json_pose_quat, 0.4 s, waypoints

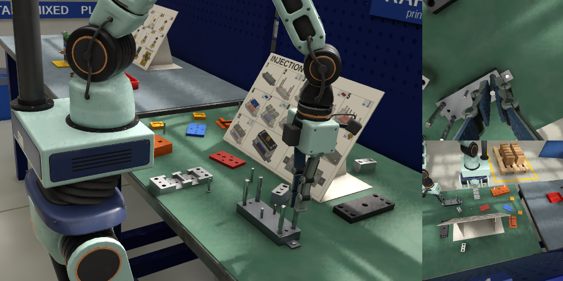R 329 -299 89, 0 0 -100, -25 -97 0, 9. Base. Camera -287 -876 548, 52 76 -39, 84 -53 8
{"arm": {"position": [0.329, -0.299, 0.089], "rotation": [0.000, -0.992, 0.128, 0.000], "gripper": 0.009}, "base": [0.000, 0.000, 0.000]}

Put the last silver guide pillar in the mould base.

{"arm": {"position": [0.329, -0.299, 0.078], "gripper": 0.000}}
